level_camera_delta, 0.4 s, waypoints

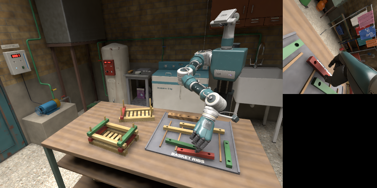R 226 502 554, -35 93 14, -38 0 -93, 16, tips 15 25 125, 15 68 125, 6 43 74, -10 40 66, -21 39 60. Base. Camera 1427, -2 38 93, 100 6 0

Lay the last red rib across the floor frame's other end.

R494529502500500500501t500500500i500500500m500500500r500500500l500500500 B500500500
